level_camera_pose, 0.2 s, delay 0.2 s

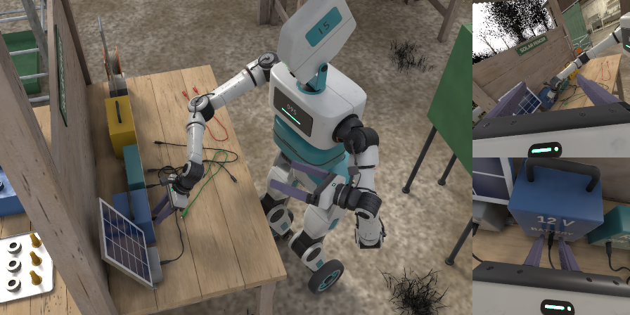R -294 1537 1064, -56 81 -15, -26 0 97, 34. L 143 1168 960, -85 11 52, 52 32 79, 128. Base. Camera 1592, 0 75 66, 100 0 0
R426884516444581485474500597034 L536792490415511552552532579128 B500500500

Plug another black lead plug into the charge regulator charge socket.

R428882516
